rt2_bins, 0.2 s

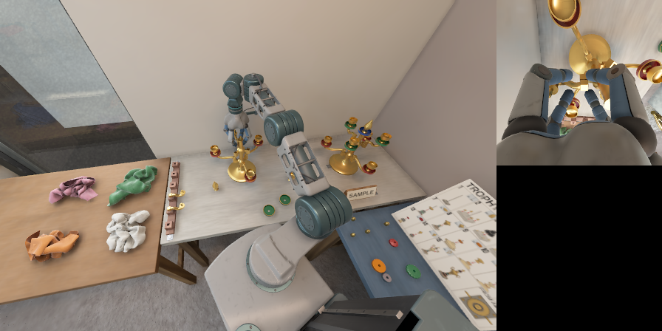R 564 -179 972, -3 1 -100, -52 85 2, 38, tips 0 -29 157, 29 0 157, 0 28 157, -28 0 157. Base. Head -33 51. Camera 4 122 1549, 53 -34 -77, -54 -84 0

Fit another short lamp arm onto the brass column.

0 128 128 128 128 128 128 190 128 129 128 126 128 128 128 127 128 129 128 128 128 128 128 128 128
